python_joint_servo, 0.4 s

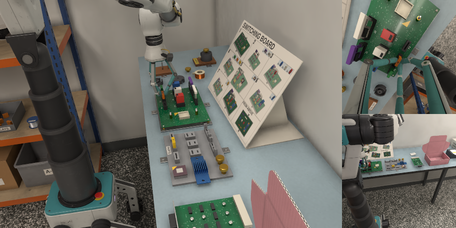R joints 83 24 -116 97 -102 62 76, 425 -19 38, 2 1 -100, -100 -3 -2, 3, tips 0 -11 198, 4 6 197, -3 6 198. Torso joints 483. Base. Camera 388 -1090 616, 5 84 -53, 99 -12 -9
arm.servo_j([1.446, 0.415, -2.017, 1.686, -1.787, 1.089, 1.329])
arm.gripper.move(0.003)
arm.move_thumb(0.000, -0.011, 0.198)
arm.move_index(0.004, 0.006, 0.197)
arm.move_middle(-0.003, 0.006, 0.198)
torso.move(0.483)
base.move(0.000, 0.000, 0.000)

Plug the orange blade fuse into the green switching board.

arm.servo_j([1.448, 0.416, -2.016, 1.688, -1.785, 1.090, 1.328])
arm.gripper.move(0.008)
arm.move_thumb(0.000, 0.005, 0.193)
arm.move_index(-0.011, -0.006, 0.190)
arm.move_middle(0.012, -0.006, 0.190)
